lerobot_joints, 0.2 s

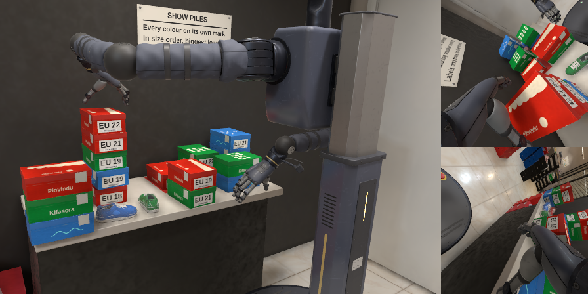R joints 24 34 -87 119 9 -51 -12, 274 10 25, 40 -4 -91, -9 99 -9, 96, tips 15 -25 115, 21 119 116, 4 120 117, -13 120 113, -27 112 96. L joints 82 67 -72 69 116 -78 -99, 588 449 351, 40 8 -91, 0 100 9, 96, tips 15 25 116, 21 -119 116, 4 -119 117, -12 -120 113, -28 -115 94. Torso joints 655. Base. Camera -664 855 508, 78 -57 -23, -58 -81 4
{"right_j1.pos": 23.7, "right_j2.pos": 33.6, "right_j3.pos": -86.9, "right_j4.pos": 118.8, "right_j5.pos": 8.7, "right_j6.pos": -51.3, "right_j7.pos": -11.9, "right_grip.pos": 100, "right_thumb_x.pos": 15.1, "right_thumb_y.pos": -25.3, "right_thumb_z.pos": 115.4, "right_index_x.pos": 21.2, "right_index_y.pos": 118.7, "right_index_z.pos": 116.2, "right_middle_x.pos": 4.4, "right_middle_y.pos": 119.5, "right_middle_z.pos": 117.1, "right_ring_x.pos": -12.8, "right_ring_y.pos": 119.7, "right_ring_z.pos": 113.3, "right_little_x.pos": -27.2, "right_little_y.pos": 112.4, "right_little_z.pos": 96.3, "left_j1.pos": 81.9, "left_j2.pos": 66.7, "left_j3.pos": -71.8, "left_j4.pos": 68.6, "left_j5.pos": 115.7, "left_j6.pos": -78.3, "left_j7.pos": -98.7, "left_grip.pos": 100, "left_thumb_x.pos": 14.8, "left_thumb_y.pos": 25.2, "left_thumb_z.pos": 115.8, "left_index_x.pos": 21.1, "left_index_y.pos": -118.9, "left_index_z.pos": 116.2, "left_middle_x.pos": 4.1, "left_middle_y.pos": -119.2, "left_middle_z.pos": 117.4, "left_ring_x.pos": -12.3, "left_ring_y.pos": -119.8, "left_ring_z.pos": 113.4, "left_little_x.pos": -27.8, "left_little_y.pos": -115.2, "left_little_z.pos": 94.0, "t1.pos": 654.6, "forward.pos": 0.0, "left.pos": 0.0, "turn_left.pos": 0.0}

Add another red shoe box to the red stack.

{"right_j1.pos": 23.7, "right_j2.pos": 33.6, "right_j3.pos": -86.9, "right_j4.pos": 118.8, "right_j5.pos": 8.7, "right_j6.pos": -51.3, "right_j7.pos": -11.9, "right_grip.pos": 99, "right_thumb_x.pos": 15.4, "right_thumb_y.pos": -25.0, "right_thumb_z.pos": 115.0, "right_index_x.pos": 21.3, "right_index_y.pos": 118.6, "right_index_z.pos": 116.3, "right_middle_x.pos": 4.5, "right_middle_y.pos": 120.4, "right_middle_z.pos": 117.0, "right_ring_x.pos": -12.8, "right_ring_y.pos": 119.8, "right_ring_z.pos": 113.3, "right_little_x.pos": -28.0, "right_little_y.pos": 114.7, "right_little_z.pos": 93.8, "left_j1.pos": 81.8, "left_j2.pos": 66.9, "left_j3.pos": -71.2, "left_j4.pos": 66.5, "left_j5.pos": 115.6, "left_j6.pos": -79.3, "left_j7.pos": -101.1, "left_grip.pos": 100, "left_thumb_x.pos": 14.9, "left_thumb_y.pos": 25.5, "left_thumb_z.pos": 115.7, "left_index_x.pos": 21.2, "left_index_y.pos": -118.8, "left_index_z.pos": 116.2, "left_middle_x.pos": 4.1, "left_middle_y.pos": -119.1, "left_middle_z.pos": 117.4, "left_ring_x.pos": -12.3, "left_ring_y.pos": -119.8, "left_ring_z.pos": 113.3, "left_little_x.pos": -28.0, "left_little_y.pos": -116.3, "left_little_z.pos": 93.0, "t1.pos": 654.5, "forward.pos": 0.0, "left.pos": 0.0, "turn_left.pos": 0.0}
